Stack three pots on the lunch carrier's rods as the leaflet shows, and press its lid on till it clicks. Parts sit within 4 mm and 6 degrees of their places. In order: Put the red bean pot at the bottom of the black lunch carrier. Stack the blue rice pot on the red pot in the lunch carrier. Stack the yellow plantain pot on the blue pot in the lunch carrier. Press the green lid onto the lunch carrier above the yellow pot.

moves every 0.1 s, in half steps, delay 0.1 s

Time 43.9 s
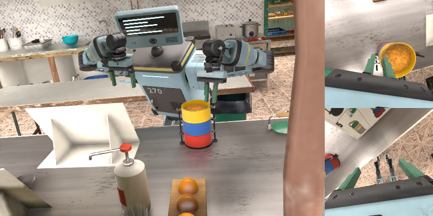C523 R439616583500600500415500552110e387591632 L539622527489597480408497539022e603603576

L585460505505446497500
L596478510506442498510
L579494510506454498500e522526519
L551502507503470498500e516504520
L535504505503480498500e513496520
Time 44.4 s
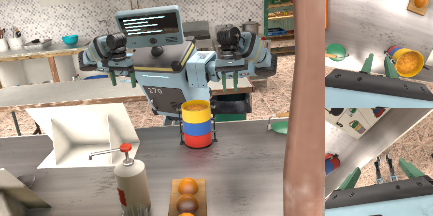C523 R439616583500600500415500552110e387591632 L557618529497598482400497502032e607607580

L531504506503482498500e513498520
L531504506502482499500e512492521
L531504506502482499500e513494523
L533504507503482501506e513496523
L540510509503478501500e516498528
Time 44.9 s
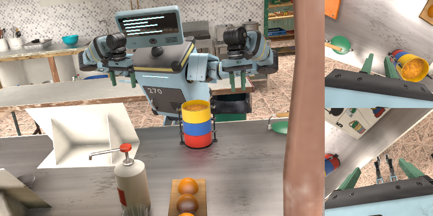C523 R439616583500600500415500552110e387591632 L565619531500599484401498485032e611606586

L546512510503474501500e520494537
L548514511504472499500e520478547
L552518513504470499506e519462560
L567526520506458501500e517442583
L584534525507446503500e510430597
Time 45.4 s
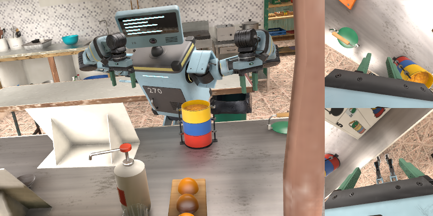C523 R439616583501600500415500552110e387591632 L580624534504599489410499456044e616598601

L591540528507442503500e505452583
L589544529505442504500e506480563
L586548527506442506500e507494553
L583552526506442506503
L580556526505442504500
